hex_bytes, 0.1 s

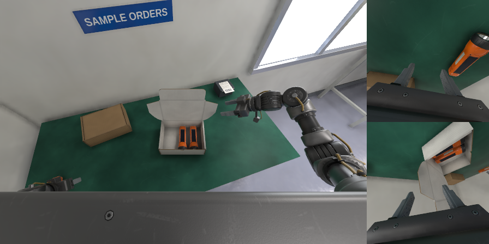R 220 584 459, -71 63 32, -43 -3 -90, 71. L -551 740 120, -14 91 39, -94 0 -35, 65. Base. Head 0 57. Camera 841, 0 84 54, 100 0 0

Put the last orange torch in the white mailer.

8008008008008008005B185992A7E97F47FF7E267C800800800800800
